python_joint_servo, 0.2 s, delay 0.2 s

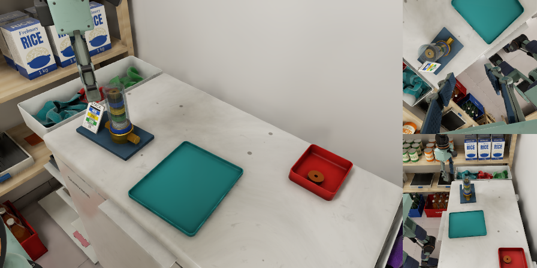R joints -43 7 -6 111 0 62 61, 355 245 276, 1 0 -100, -41 -91 0, 67. Torso joints 413. Base. Camera 97 -269 605, 58 48 -66, 65 -76 3
arm.servo_j([-0.747, 0.130, -0.105, 1.931, 0.008, 1.074, 1.060])
arm.gripper.move(0.067)
torso.move(0.413)
base.move(0.000, 0.000, 0.000)

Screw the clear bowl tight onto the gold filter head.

arm.servo_j([-0.746, 0.121, -0.099, 1.942, 0.002, 1.085, 1.011])
